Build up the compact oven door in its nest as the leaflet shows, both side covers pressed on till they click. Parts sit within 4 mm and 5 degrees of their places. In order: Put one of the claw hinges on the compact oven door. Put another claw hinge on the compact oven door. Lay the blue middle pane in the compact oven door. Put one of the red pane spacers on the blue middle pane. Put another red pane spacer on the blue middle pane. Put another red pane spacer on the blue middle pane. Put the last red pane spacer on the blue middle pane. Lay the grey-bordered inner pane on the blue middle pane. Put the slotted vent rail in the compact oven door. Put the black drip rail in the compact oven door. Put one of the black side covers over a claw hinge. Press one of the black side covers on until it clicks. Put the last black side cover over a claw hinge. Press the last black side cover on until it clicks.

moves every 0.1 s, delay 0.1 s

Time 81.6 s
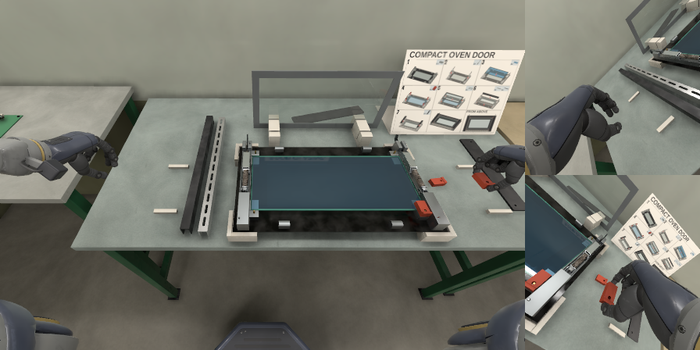C551 R645625350500600500488500599025t516519624i515573625m507545563r490542556l478542551e627574252 L405610344505598517476518405017t515469625i523437625m506437626r490460566l479460559e374577236 E500551

B504512500
hold
hold
hold
hold
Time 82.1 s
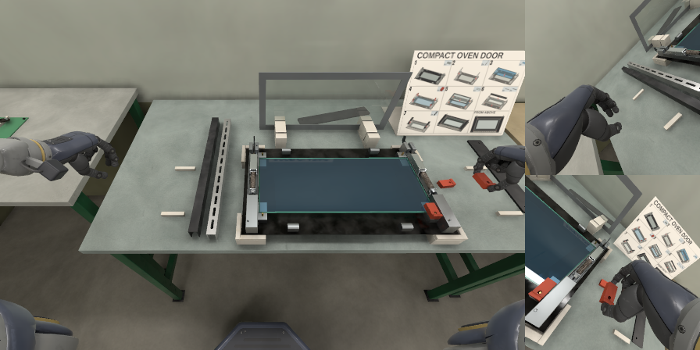C551 R644625351500600500488500599025t516519624i515573625m507545563r490542556l478542551e624574252 L404609344504598517475518405017t515469625i523437625m506437626r490460566l479460559e372577237 E500551

hold
hold
hold
hold
R499500499
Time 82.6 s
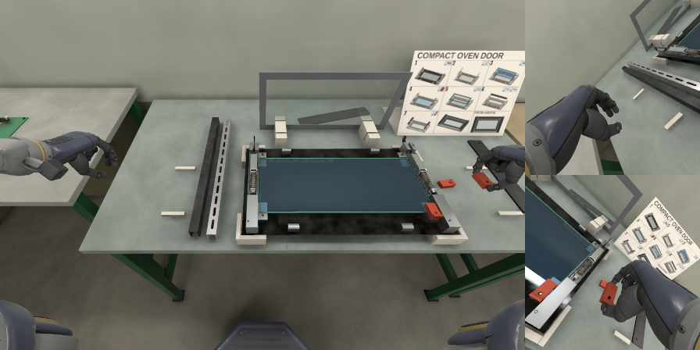C551 R644625351500600500488500599025t516519624i515573625m507545563r490542556l478542551e625574252 L404610344504598517476518405017t515469625i523437625m506437626r490460566l479460559e373577237 E500551

R491500498
R481500497
R469500497500501500500
R458500496e501494489
R451501495500501500500e501492488
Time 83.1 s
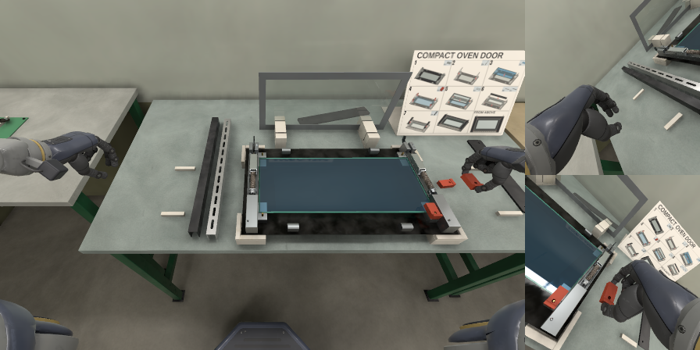C551 R634626350500600500489500599025t516519624i515573625m507545563r490542556l478542551e625574249 L404610344504598517476518405017t515469625i523437625m506437626r490460566l479460559e373577237 E500551

R448501495e501492492
R447502495500501500500e501492494
R448502494e501492498
R448501494500501501500e501493503
R447501495
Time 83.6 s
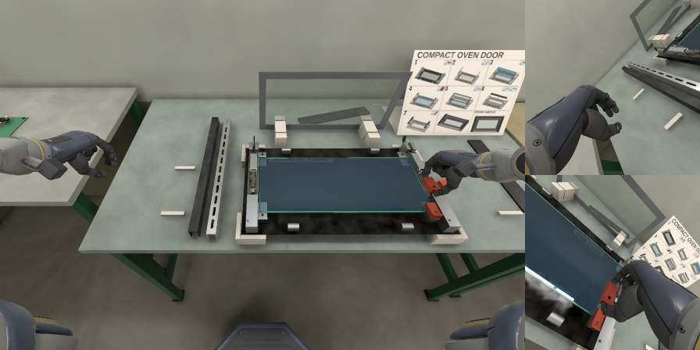C551 R606626347500600500490500600025t516519624i515573625m507545563r490542556l478542551e626569245 L404609344504598517476518405017t515469625i523437625m506437626r490460566l479460559e373577237 E500551

R447502495500501501500
R447502495500502500500
R448502495
R448502495e497507528
R448502495500501501500e495509532
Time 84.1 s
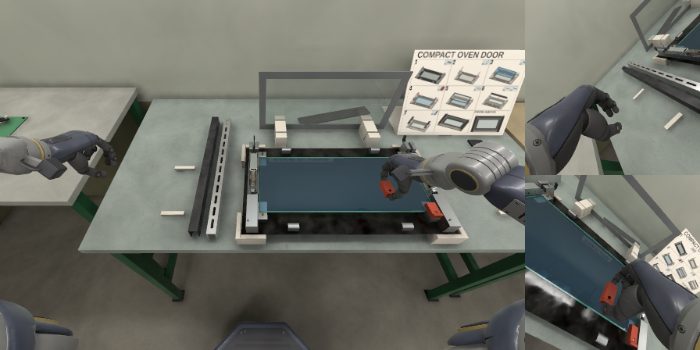C551 R574628344500600500492500600025t516519624i515573625m507545563r490542556l478542551e625570256 L404609344504598517476518405017t515469625i523437625m506437626r490460566l479460559e373577237 E500551

R447502495e492510538
R447502495500502500500e489513543
R448501495e485512546
R448502495e479513548
R448502494500501500500e474513549
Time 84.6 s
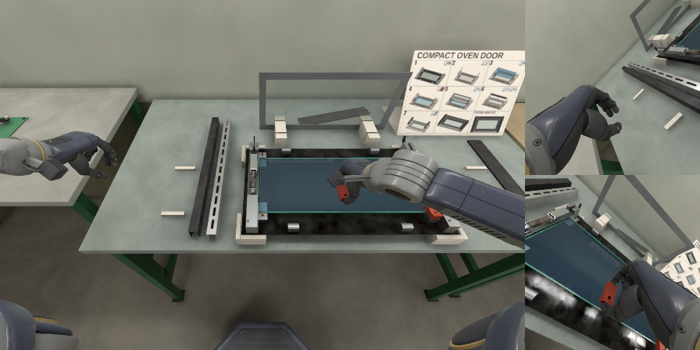C551 R548629342500600500494500600025t516519624i515573625m507545563r490542556l478542551e620575274 L404610344504598517476518405017t515469625i523437625m506437626r490460566l479460559e373577237 E500551

R448502494e468512550
R448502495500501500500e462511549
R448502495e457510546
R447502494500501501500e453510541
R448502495e449509536
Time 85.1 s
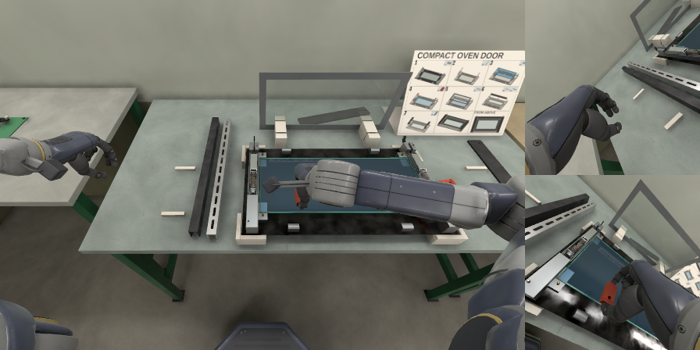C551 R517631339500600500497500600025t516519624i515573625m507545563r490542556l478542551e597583304 L404610344504598517476518405017t515469625i523437625m506437626r490460566l479460559e373577237 E500551

R450503495501501500500e449507531
R460510495501501500500e458507521
R473517496e471510510
R487519498e486509503
R497516499
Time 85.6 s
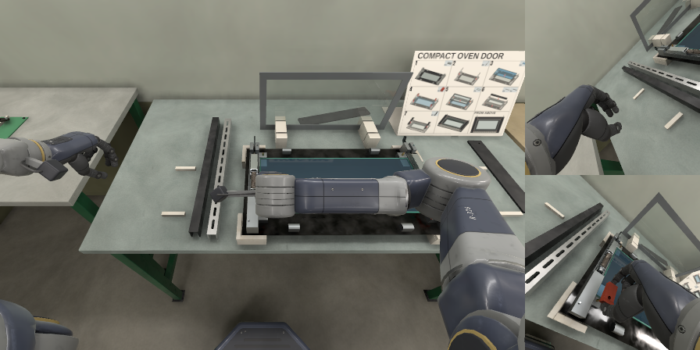C551 R498636337500600501498499600025t516519624i515573625m507545563r490542556l478542551e579586314 L405610344504598517476518405017t515469625i523437625m506437626r490460566l479460559e374577236 E500551

R501509499
hold
hold
hold
hold
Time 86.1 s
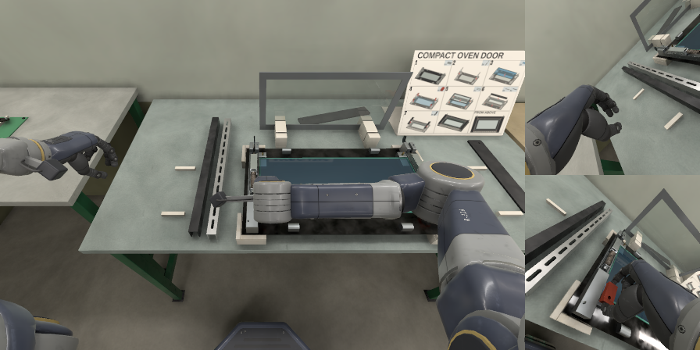C551 R498640337500600501498499600025t516519624i515573625m507545563r490542556l478542551e578588313 L405609344504598517476518405017t515469625i523437625m506437626r490460566l479460559e373577237 E500551

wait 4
R501500499
R502501499500501500500
R503503499
R503504499
R502505499
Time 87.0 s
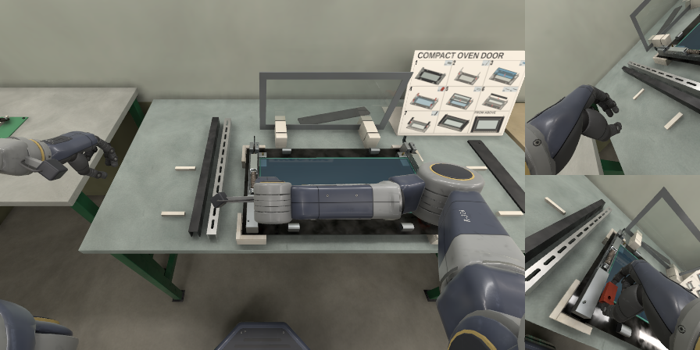C551 R498641337500600501499499600025t516519624i515573625m507545563r490542556l478542551e578589313 L405609344504598517476518405017t515469625i523437625m506437626r490460566l479460559e374577237 E500551

R501505499
R501505499
R501505499
R501506499
R501505499
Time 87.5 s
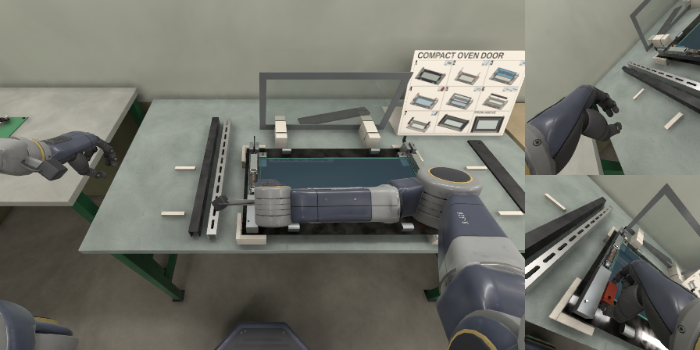C551 R498644337500600501499499600025t516520624i515573625m507545563r490542556l478542551e578590312 L405610344504598517476518405017t515469625i523437625m506437626r490460566l479460559e374577236 E500551

R501503499
hold
R501500499
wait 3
R501500499
hold
R502501500
hold
hold
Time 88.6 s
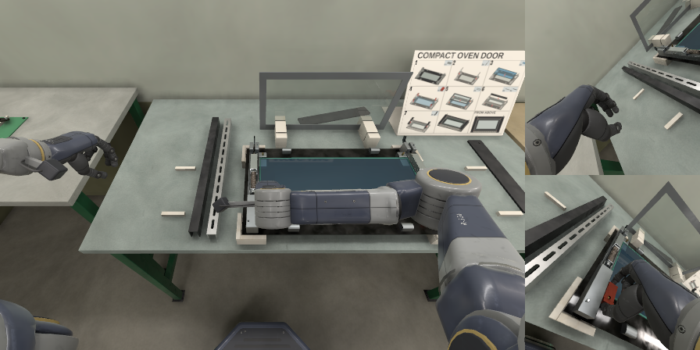C551 R499645337500600501499499600025t516519624i516573625m507545563r490542556l478542551e578591312 L405609344504598517476518405017t515469625i523437625m506437626r490460566l479460559e374577237 E500551

R501500499t501514498i501486497r500501500
Rt500507499i500493499
Rt500499500i501500500r500499500
R502499499t500499500i500502500r500499500
R501497499t500498500i500503500
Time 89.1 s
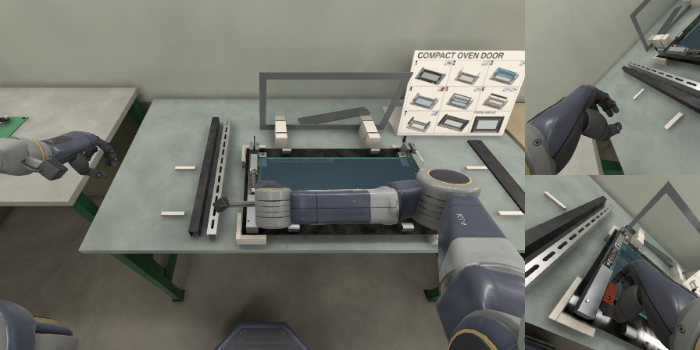C551 R499645337500600501499499600027t516518624i516574625m507545563r490542556l478542551e578591312 L405610344504598517476518405017t515469625i523437625m506437626r490460566l479460559e374577237 E500551

R501489499t500497500i500504500
R501480499t499492500i500508500m500499503r500499502l500499502e499490504
R505469500500501500500t499490500i500511500m500498507r500499503l500499503e502484505
R511464502500503500500m500498507r500499507l501498506e507483504
R529476505501508501500m500499507l500499504e521490494
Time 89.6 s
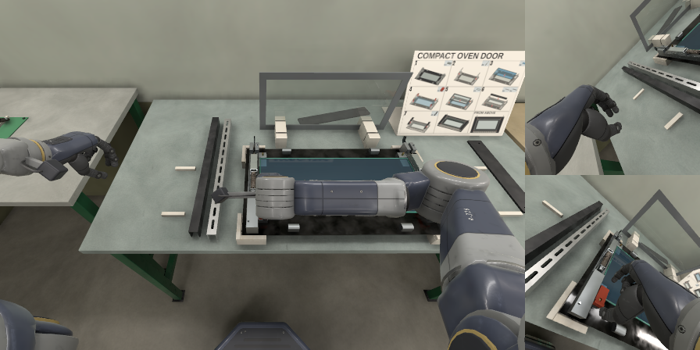C551 R500635338500600501500499600040t515509624i515585625m507543567r490541559l478541553e579587313 L405610344504598517476518405017t515469625i523437625m506437626r490460566l479460559e374577236 E500551

R546492508502512502500m500500505e535498482
R554500509502514502500r500500502l500500502e540502475
R555502510502514502500r500500502e539503471
R554502510502515502500r500500502e535502470
R553502510502515502500l501500501e532500469
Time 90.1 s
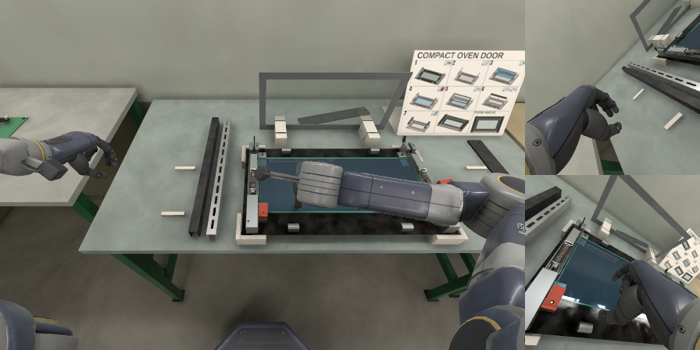C551 R528632344496600505526496596044t515506624i515587625m507543573r490540565l478540558e600586300 L404609344504598517476518405017t515469625i523437625m506437626r490460566l479460559e373577237 E500551

R553501510502514502500m499500501r500500501e529500467
R553501510501514502500e526500467
R554502509501514502500l500499501e521500468
R554502510502514501500e519499469
R553502510502515501500e516499472
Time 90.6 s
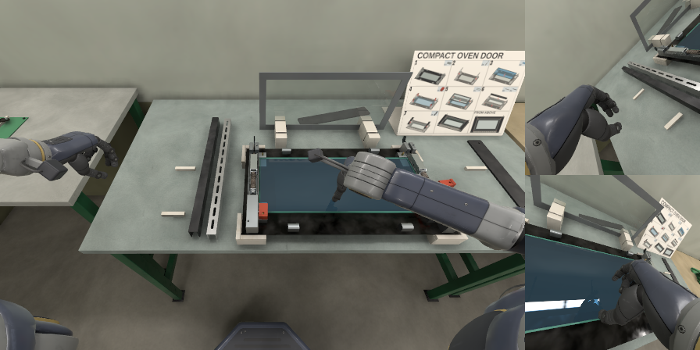C551 R557633350494599509551496586044t515506624i515587625m506543574r490540566l479539559e614586282 L404610344504598517476518405017t515469625i523437625m506437626r490460566l479460559e373577237 E500551

R553502510502515502500e513500473
R553502510502514502500e510501475
R553501510502514502500e509499478
R553501510503515502500e506500483
R553501510503515501500e504501486
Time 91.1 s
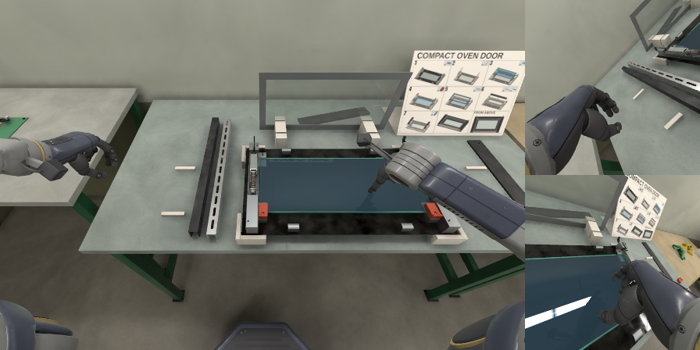C551 R583634356493599513571496570044t515506624i515587625m506543574r490540566l479539559e619585271 L404610344504598517476518405017t515469625i523437625m506437626r490460566l479460559e373577237 E500551

R552502509502514501500e502501490
R552502509502514502500e501502493
R553502509502514502500e501500496
R553501510502514502500e500499501
R553501510502515502500e499499505
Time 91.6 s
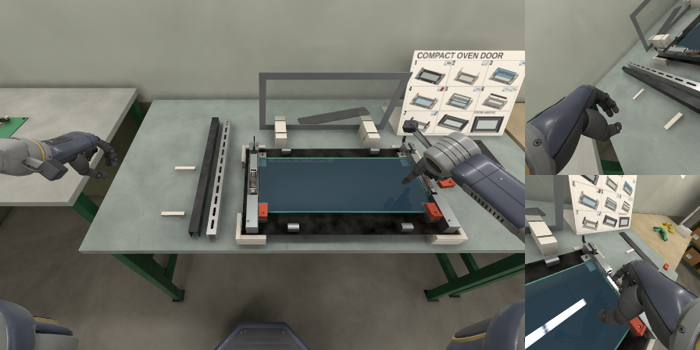C551 R615635363494598519589497546044t515506624i515587625m506543574r490540566l479539559e620586266 L404610344504598517476518405017t515469625i523437625m506437626r490460566l479460559e373577237 E500551

R552502510502515502500e499498507
R552502510502514501500e498498511
R552502510502514501500e496499514
R549506509503514501500e495499517
R545513508502513501500e493500519
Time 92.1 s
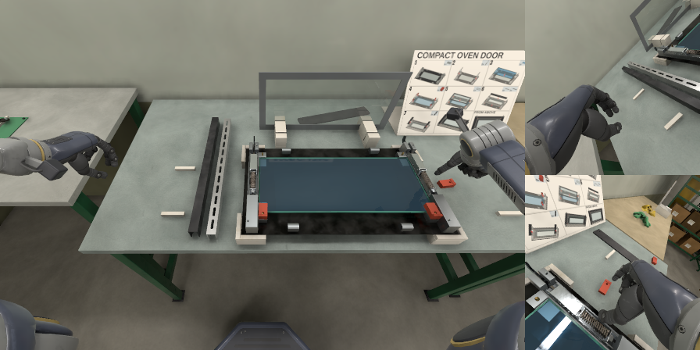C551 R640637369495597523597499523044t515506624i515587625m506543574r490540566l479539559e619585270 L404609344504598517476518405017t515469625i523437625m506437626r490460566l479460559e373577237 E500551

R529525505501508501500e491508516
R510535502501503500500e491514509
R501532499
R499520499
R499509499
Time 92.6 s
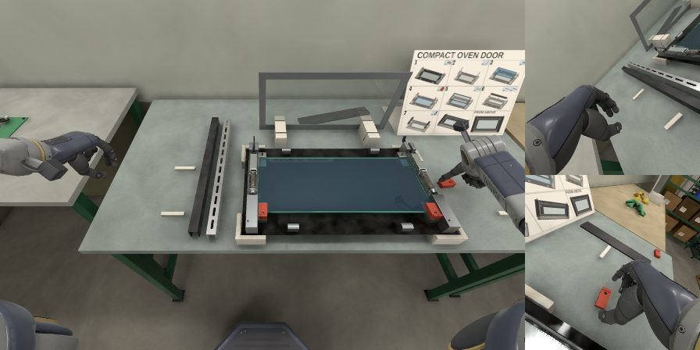C551 R651652371497597525599500513044t515506624i515587625m506543574r490540566l479539559e615590276 L404609344504598517476518405017t515469625i523437625m506437626r490460566l479460559e373577236 E500551

hold
hold
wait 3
R499499499
R498498499
R499499499
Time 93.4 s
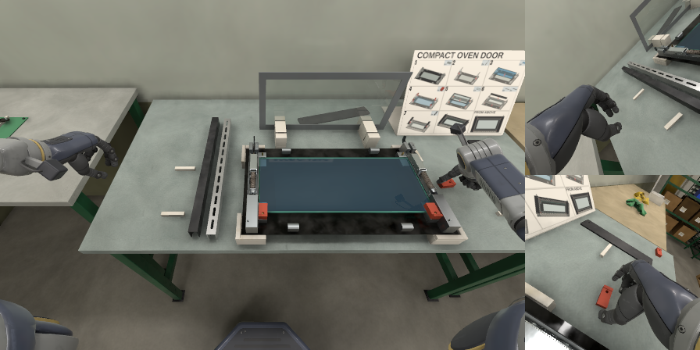C551 R650652371497597525599500513044t515506624i515587625m506543574r490540566l479539559e614590277 L404609344504598517476518405017t515469625i523437625m506437626r490460566l479460559e373577237 E500551

hold
hold
R499507501t500504500i500495500
R498515502t500505500
R498515501t500505500i500495500
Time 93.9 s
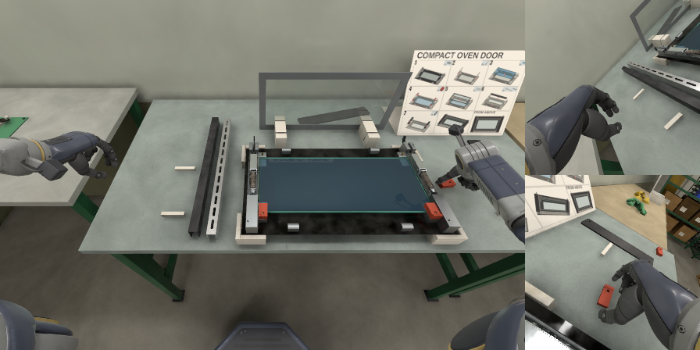C551 R650655371497597525599500513041t515508624i515585625m506543574r490540566l479539559e614591277 L404609344504598517476518405017t515469625i523437625m506437626r490460566l479460559e373577237 E500551

R499510500t500504500i500495500
R500505499t500504500i500495500
Ri500495500
Rt500504500i500495500
R501502499500500500500i500495500
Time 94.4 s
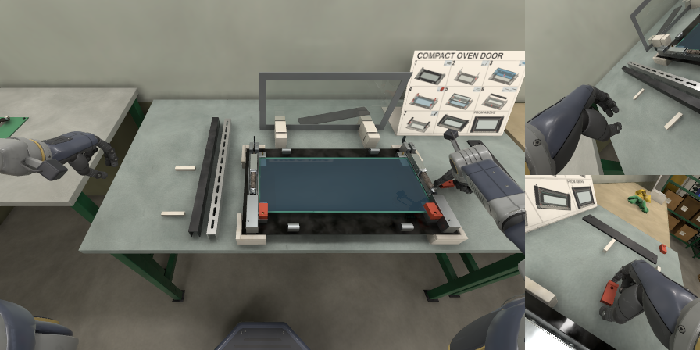C551 R650658372497597525599500513033t516512624i515577625m506543574r490540566l479539559e613593279 L404610344504598517476518405017t515469625i523437625m506437626r490460566l479460559e373577237 E500551

Rt500505500i500495500
Ri500495500
Rt499505500
Rt499505500i499495500
Rt499505500i499495500
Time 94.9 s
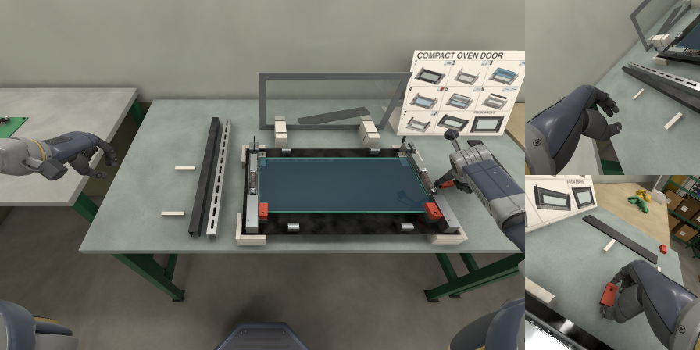C551 R650658372497597526599500513028t516515624i515573626m506543574r490540566l479539559e613593279 L404610344504598517476518405017t515469625i523437625m506437626r490460566l479460559e373577237 E500551

Ri500494500
Rt500505500i501494499m500501499
Rt500510498i501489497m501500497r500500497l500501498
R499501498t501516497i502485496l501500497
R500493499m500500497r500500497l501501497
R500482499t500516498i502485497m500500497r500500497l501501498e505491498
R500467499t500511499i501490498m500500497r500500497l500500498e508485496
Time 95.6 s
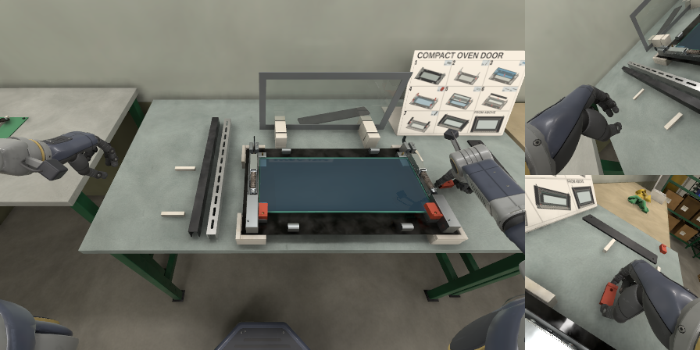C551 R650656372497597525599500513025t516517624i516570625m506543571r490540563l479540556e614591277 L404610344504598517476518405017t515469625i523437625m506437626r490460566l479460559e373577236 E500551

R497458499500499500500t500507500i500493499m500500497r500500497l500500498e509483495
R484460501500495500500m500500497r500500497l500500498e508485494
R470469503500491500500m500500497r500501498l500501498e506490494
R457482505500488500500t501509498i501491498m500501498e503497496
R450493506500487500500t501511498i502490498m500501498r499501498l500501498e501500498
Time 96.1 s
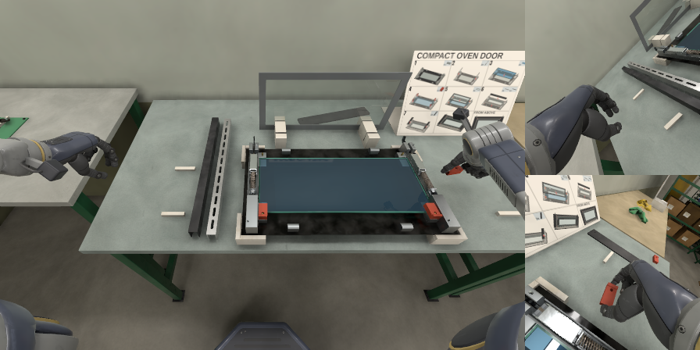C551 R641638373495597525597500522026t515516625i515571626m506543566r490541559l479541553e617586274 L404610344504598517476518405017t515469625i523437625m506437626r490460566l479460559e373577237 E500551

R448497506500486501500t500509498i501491498m500501498e499502500
R448497506500485501500t500507499i501493499r500501499e498503503
R447498506500485500500e497503506
R447498507500486500500m500500501r500501500l500500501e496502509
R448497507500486501500e495501511
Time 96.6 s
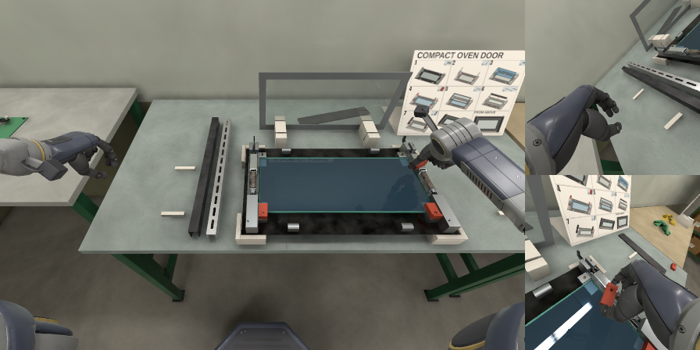C551 R615637376489597523589500545027t515516624i515571626m506545564r490542557l478541552e617586275 L404609344504598517476518405017t515469625i523437625m506437626r490460566l479460559e373577237 E500551

R448497506500486501500e494500512
R448497506501485500500e493500514
R448497506501485500500e492500516
R449497506500486500500e490500519
R449496507500486501500e489499520
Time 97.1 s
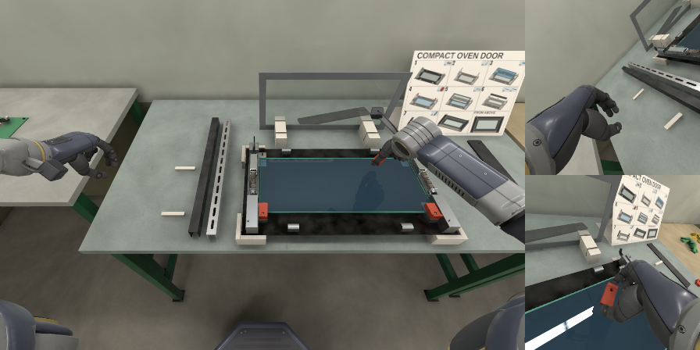C551 R586636379483597520574499568027t515516624i515571626m506544565r490542557l478541552e614587282 L404610344504598517476518405017t515469625i523437625m506437626r490460566l479460559e373577237 E500551

R448497507500485501500e487499521
R448497507500485500500e485500522
R448497506500486500500e484498523
R448497506500486500500e483497523
R448497507501486500500e481497523
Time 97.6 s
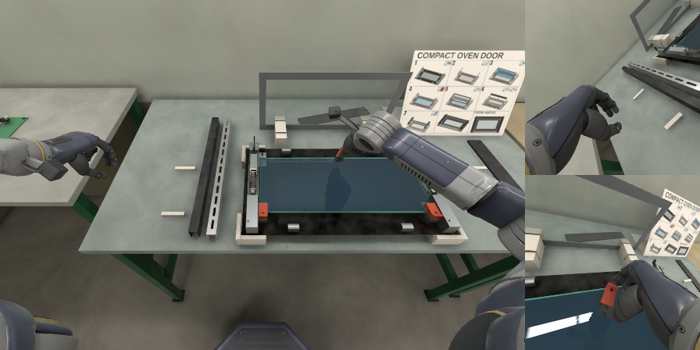C551 R554634383478597513550500586027t515516624i515571626m506544565r490542557l478541552e604585296 L404610344504598517476518405017t515469625i523437625m506437626r490460566l479460559e373577236 E500551

R448497507501486501500e479497523
R449497506500486501500e477498522
R449497506500485500500e474496523
R448497506500485500500e472496522
R448497507501486500500t501508499i501492498r500500501e470497521
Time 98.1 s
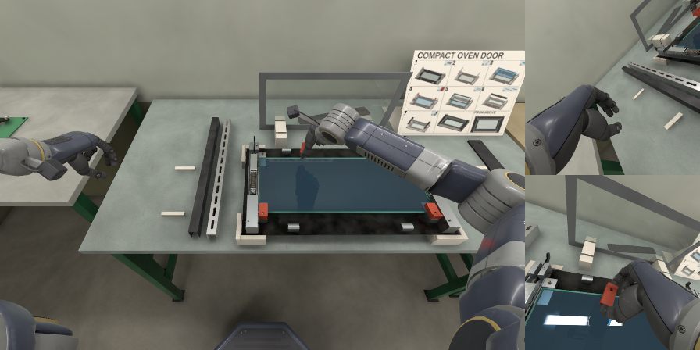C551 R525633387475597506525500597027t515516624i515571626m506544565r490542557l478541552e591583308 L404610344504598517476518405017t515469625i523437625m506437626r490460566l479460559e373577236 E500551

R448497507501486501500i501493499e469496520
R450498506500486501500e468496518
R460505504500489500500i501492498
R473514502501492500500t501510499i501490498r500500499
R487518501t501511499i501489498m500500499r500501498l501500499
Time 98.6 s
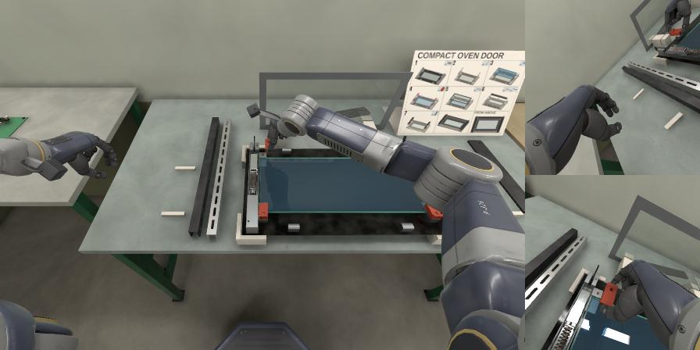C551 R501633390474597501502500600026t515516624i515571626m506544565r490542558l478541553e578582315 L404610343504598517476518405017t515469625i523437625m506437626r490460566l479460559e374577236 E500551

R497516500t500507500i500493499
R501509499r499500500
Rm500500501r500500501l500500501
hold
hold
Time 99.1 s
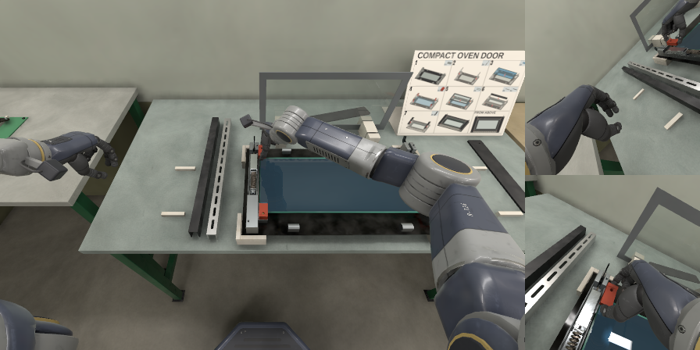C551 R497640390474597501499499600027t515516625i514571626m506544565r490543558l478541553e574586315 L404610343504598517476518405017t515469625i523437625m506437626r490460566l479460559e374577236 E500551

hold
hold
R503499499
hold
hold
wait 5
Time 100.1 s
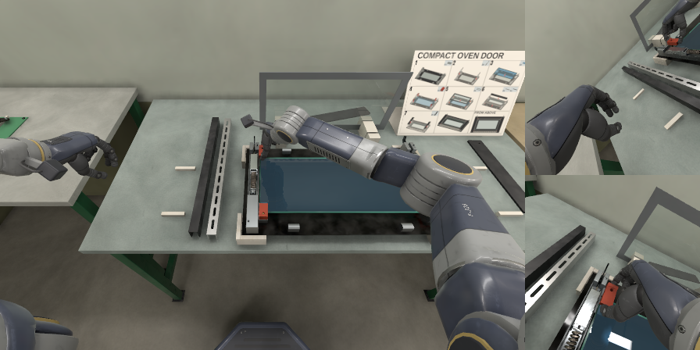C551 R498640390474597501499499600027t515516625i514571626m506545565r490543558l478541553e575586315 L404610343504598517476518405017t515469625i523437625m506437626r490460566l479460559e374577236 E500551

hold
R501500499500499500500
R502501500500498500500
R502503500500498500500
R502504500
R501504499
R501505499
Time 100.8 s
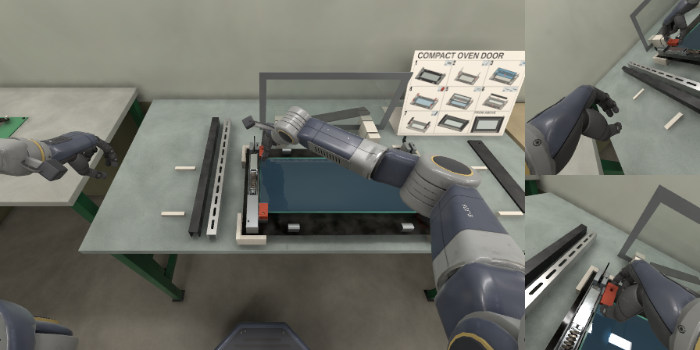C551 R498641391474597500497499600027t515516625i514571626m506545565r490543558l478541553e575587315 L404610343504598517476518405017t515469625i523437625m506437626r490460566l479460559e374577236 E500551

R501505499
R501505499t499508499r500499500
R501505499e498499501
R501505499
R501503499
